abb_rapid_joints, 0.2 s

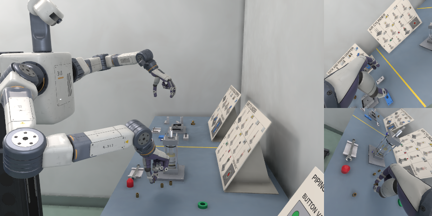R joints 45 54 -58 105 78 -55 -24, 508 -183 61, 0 0 -100, 46 89 0, 0, tips 15 38 124, 16 58 126, 7 45 63, -10 43 56, -22 42 51. L joints 121 84 -113 117 81 -62 26, 499 370 273, 0 0 -100, -98 17 0, 72, tips 15 -4 124, 23 -90 126, 6 -90 125, -10 -40 66, -21 -39 59. Torso joints 710. Base. Camera 629 -1146 517, -9 98 -20, 100 9 -1
T_ROB_R: MoveAbsJ [44.7,53.8,-57.7,104.6,78.3,-55.4,-23.9], vmax, fine, tool0;
T_ROB_R: g_MoveTo 0.0;
T_ROB_R: Set_thumb [15.1,37.6,124.2];
T_ROB_R: Set_index [16.4,57.5,125.6];
T_ROB_R: Set_middle [6.7,44.8,62.5];
T_ROB_R: Set_ring [-10.0,43.1,55.7];
T_ROB_R: Set_little [-22.0,42.3,50.6];
T_ROB_L: MoveAbsJ [121.0,83.7,-112.6,117.2,81.0,-61.9,26.5], vmax, fine, tool0;
T_ROB_L: g_MoveTo 71.7;
T_ROB_L: Set_thumb [14.9,-3.5,124.4];
T_ROB_L: Set_index [23.3,-90.2,125.6];
T_ROB_L: Set_middle [5.8,-90.3,125.4];
T_ROB_L: Set_ring [-9.6,-39.7,66.3];
T_ROB_L: Set_little [-21.0,-38.6,59.2];
Set_torso [710.1];
Set_base [0.0,0.0,0.0];

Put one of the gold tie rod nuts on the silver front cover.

T_ROB_R: MoveAbsJ [50.1,49.7,-57.3,102.9,81.8,-61.7,-27.0], vmax, fine, tool0;
T_ROB_R: Set_thumb [16.1,49.2,120.4];
T_ROB_R: Set_index [18.0,46.3,121.6];
T_ROB_R: Set_middle [6.6,44.4,63.3];
T_ROB_R: Set_ring [-10.1,43.3,55.6];
T_ROB_R: Set_little [-21.6,42.3,50.5];
T_ROB_L: MoveAbsJ [121.0,83.6,-112.7,117.1,81.0,-61.8,26.4], vmax, fine, tool0;
T_ROB_L: g_MoveTo 71.6;
T_ROB_L: Set_thumb [14.9,-3.8,124.4];
T_ROB_L: Set_index [23.3,-90.2,125.7];
T_ROB_L: Set_middle [5.8,-91.0,125.4];
T_ROB_L: Set_ring [-9.6,-39.8,66.5];
T_ROB_L: Set_little [-20.9,-39.0,58.4];
Set_base [0.0,0.1,0.0];
